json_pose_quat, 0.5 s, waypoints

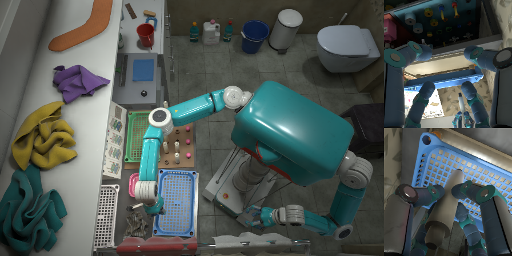R 581 -274 220, 12 18 -98, -98 -14 -15, 17, tips 0 -14 123, 15 0 123, 0 16 122, -16 0 123. L 354 79 124, 37 -53 -76, 46 82 -34, 50, tips 0 32 123, 32 0 123, 0 -32 123, -32 0 123. Base. Camera 601 -95 1316, -35 -24 -91, -59 81 1
{"right": {"position": [0.581, -0.274, 0.220], "rotation": [0.108, -0.754, 0.647, 0.013], "gripper": 0.017, "thumb": [0.000, -0.014, 0.123], "index": [0.015, 0.000, 0.123], "middle": [0.000, 0.016, 0.122], "ring": [-0.016, 0.000, 0.123]}, "left": {"position": [0.354, 0.079, 0.124], "rotation": [0.250, 0.186, 0.920, -0.236], "gripper": 0.050, "thumb": [0.000, 0.032, 0.123], "index": [0.032, 0.000, 0.123], "middle": [0.000, -0.032, 0.123], "ring": [-0.032, 0.000, 0.123]}, "base": [0.000, 0.000, 0.000]}

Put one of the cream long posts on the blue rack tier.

{"right": {"position": [0.644, -0.232, 0.194], "rotation": [0.105, -0.661, 0.743, -0.008], "gripper": 0.002, "thumb": [0.000, -0.005, 0.118], "index": [0.000, 0.000, 0.115], "middle": [0.000, 0.002, 0.115], "ring": [-0.001, 0.000, 0.115]}, "left": {"rotation": [0.251, 0.186, 0.920, -0.236]}}
